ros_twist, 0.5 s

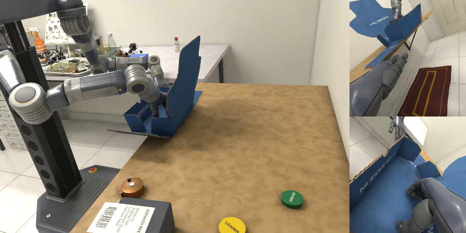R 581 -23 777, 12 1 -99, 3 100 2, 64, tips 14 6 123, 21 86 125, 4 85 125, -13 86 122, -27 88 109. L 400 300 684, 15 -34 -93, -61 71 -36, 29, tips 56 -104 74, 27 -143 97, 4 -153 102, -18 -145 97, -40 -123 85. Base. Camera 990 -797 1246, -38 80 -46, 92 37 -12

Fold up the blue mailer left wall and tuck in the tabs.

right_twist: {linear: {x: 0.001, y: 0.000, z: -0.001}, angular: {x: 0.00, y: 0.00, z: 0.00}}
right_gripper: {position: 0.061}
right_thumb: {thumb_x: 0.000, thumb_y: 0.000, thumb_z: 0.000}
right_index: {index_x: 0.000, index_y: 0.000, index_z: 0.000}
right_middle: {middle_x: 0.000, middle_y: 0.000, middle_z: 0.000}
right_ring: {ring_x: 0.000, ring_y: 0.000, ring_z: 0.000}
right_little: {little_x: 0.000, little_y: 0.000, little_z: 0.000}
left_twist: {linear: {x: 0.068, y: 0.003, z: 0.089}, angular: {x: 0.01, y: -0.01, z: -0.02}}
left_gripper: {position: 0.029}
left_thumb: {thumb_x: 0.000, thumb_y: 0.000, thumb_z: 0.000}
left_index: {index_x: 0.000, index_y: 0.000, index_z: 0.000}
left_middle: {middle_x: 0.000, middle_y: 0.000, middle_z: 0.000}
left_ring: {ring_x: 0.000, ring_y: 0.000, ring_z: 0.000}
left_little: {little_x: 0.000, little_y: 0.000, little_z: 0.000}
cmd_vel: {linear: {x: 0.000, y: 0.000}, angular: {z: 0.000}}
